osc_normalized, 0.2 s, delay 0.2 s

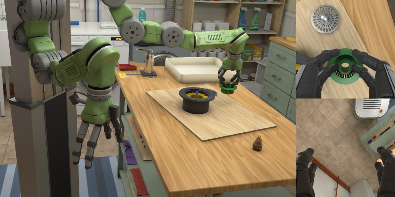R 391 -361 214, -1 1 -100, 0 100 1, 126, tips 18 -74 147, 18 74 147, -18 74 147, -18 -74 147. L 500 597 136, -12 33 -94, 93 37 1, 24, tips 18 20 147, 18 -20 147, -18 -22 147, -18 21 147. Base. Camera 839 -1022 696, -40 83 -39, 89 45 5

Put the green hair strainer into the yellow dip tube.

[-0.002, -0.001, 0.000, 0.000, 0.000, 0.000, -1.00, 0.000, 0.000, 0.000, 0.000, 0.000, 0.000, 0.000, 0.000, 0.000, 0.000, 0.000, 0.000, -0.223, -0.207, 0.045, -0.002, 0.004, 0.274, 0.62, 0.000, 0.000, 0.000, 0.000, 0.000, 0.000, 0.000, 0.009, 0.000, 0.000, 0.000, 0.000, 0.000, 0.000, 0.000]
